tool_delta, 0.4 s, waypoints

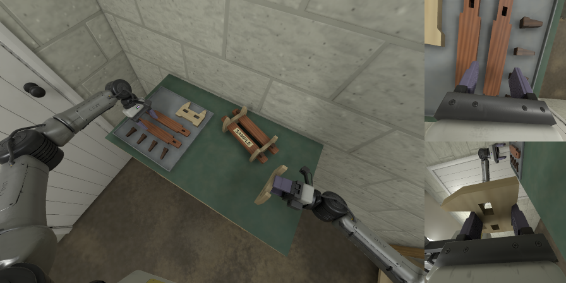R 207 543 104, -92 1 40, 0 100 -1, 55. L -292 621 405, 42 87 -27, -53 0 -85, 60. Base. Head 15 64. Camera 701, 0 90 44, 100 0 0

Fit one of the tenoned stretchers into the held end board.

R500500500500500500490 L497505548501500500500 B500500500 E499500
